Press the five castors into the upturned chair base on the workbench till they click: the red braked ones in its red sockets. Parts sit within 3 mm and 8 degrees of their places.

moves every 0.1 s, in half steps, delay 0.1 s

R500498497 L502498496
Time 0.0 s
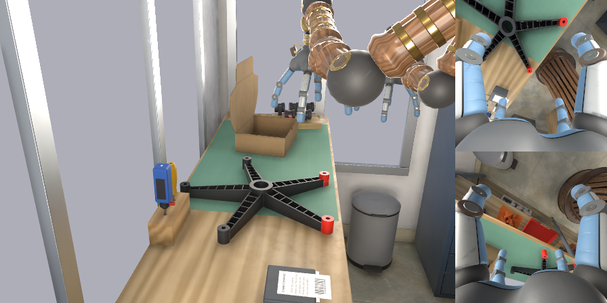C523 R652622645500600500462500408196t500390679i609500679m500609679r391500679e651576543 L562589552500600500538500592195t500610679i610500679m500390679r390500679e565546451

B501497502
B502490507
B504480514
B507470522
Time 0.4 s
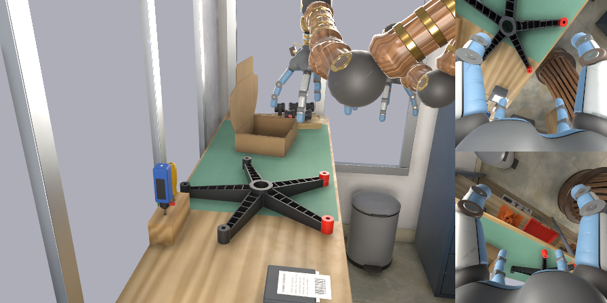C523 R649621647500600500464500407196t500390679i609500679m500609679r391500679e650576547 L561589553500600500536500593195t500610679i610500679m500390679r390500679e567546453

B509461528
B511454532
B512449536
B513446540
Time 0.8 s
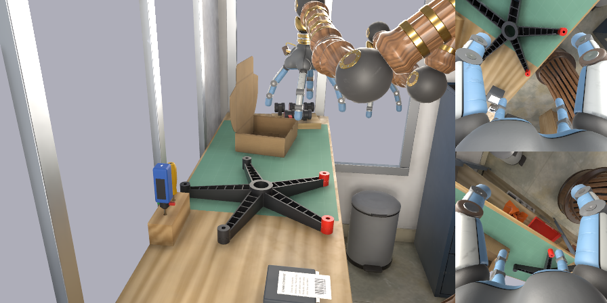C523 R636622663500600500473500404196t500390679i609500679m500609679r391500679e647576562 L557589561500600500527500596195t500610679i610500679m500390679r390500679e573546461

B514444542
B514443541
B514445540
B513448538
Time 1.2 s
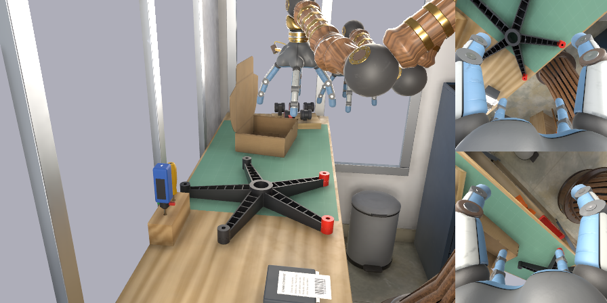C523 R617622680500600500485500401196t500390679i609500679m500609679r391500679e640576581 L552589569500600500515500599195t500610679i610500679m500390679r390500679e579546472

B512453535
B509459530
R504496494 L502498495 B507467524
B505476517
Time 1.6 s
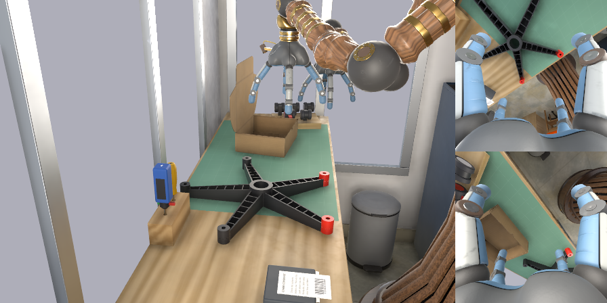C523 R601622691500600500494500400196t500390679i609500679m500609679r391500679e634576595 L546590574500600500506500600195t500610679i610500679m500390679r390500679e583546480

B503486510
hold
hold
hold
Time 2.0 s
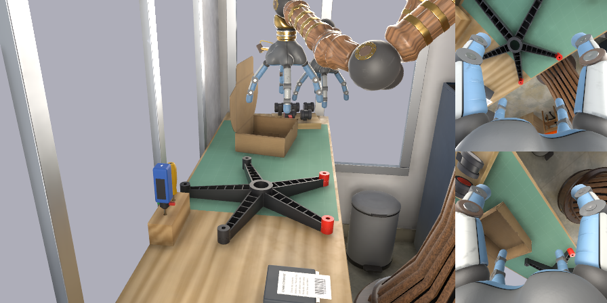C523 R598622693500600500496500400196t500390679i609500679m500609679r391500679e632576597 L546589575500600500504500600195t500610679i610500679m500390679r390500679e584546481

hold
hold
hold
R502498499 L502498499
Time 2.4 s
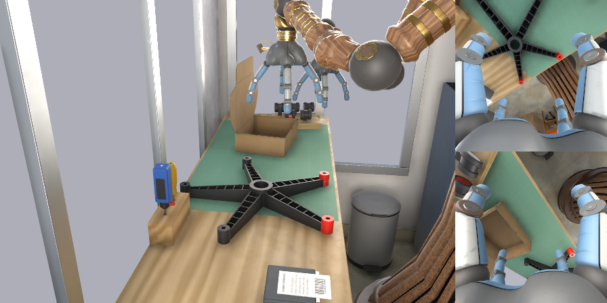C523 R598622693500600500496500400196t500390679i609500679m500609679r391500679e632576597 L545590575500600500504500600195t500610679i610500679m500390679r390500679e584546482

Re496506501 Le496502501
Re494514502 L502496495e494508502
Re491518505 Le491512503
R501496497e489522506 Le489514504
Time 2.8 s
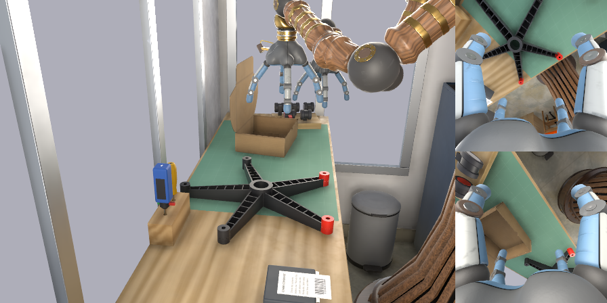C523 R598622693500600500496500400196t500390679i609500679m500609679r391500679e632578598 L545589575500600500504500600195t500610679i610500679m500390679r390500679e583547482

Re488526509 Le489516504
Re488530509 Le487518505
Re486530507 Le487520505
Re476526504 Le488520507
